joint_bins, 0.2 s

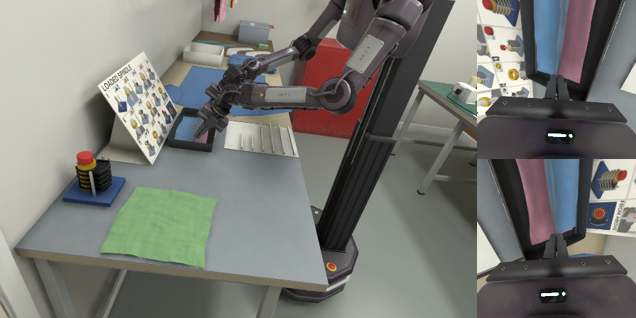R joints 22 15 -44 68 -4 -50 -41, 605 -106 53, 55 0 -84, 84 -1 55, 2. L joints 21 15 -42 69 -5 -49 -43, 605 114 53, 55 -1 -84, -84 0 -55, 2. Torso joints 900. Base. Camera 489 1097 606, -4 -84 -55, -99 -3 12

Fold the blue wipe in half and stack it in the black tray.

124 130 125 129 132 130 128 12 124 130 124 129 132 130 128 0 128 128 128 128
